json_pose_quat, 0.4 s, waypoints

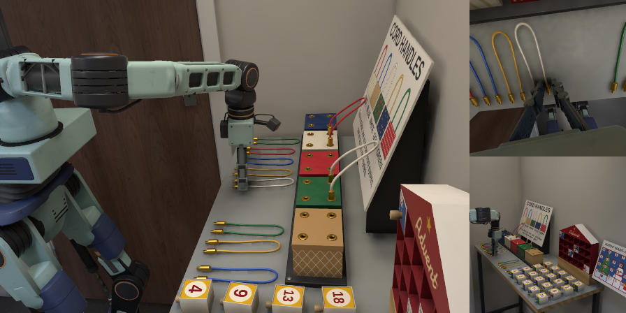R 507 116 26, -7 -1 -100, 15 -99 -1, 21. Base. Camera 725 -816 584, -22 86 -45, 98 19 -11
{"arm": {"position": [0.507, 0.116, 0.026], "rotation": [0.000, 0.996, 0.078, -0.037], "gripper": 0.021}, "base": [0.000, 0.000, 0.000]}

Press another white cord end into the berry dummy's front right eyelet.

{"arm": {"position": [0.507, 0.116, 0.020], "rotation": [0.000, 0.996, 0.077, -0.036]}}
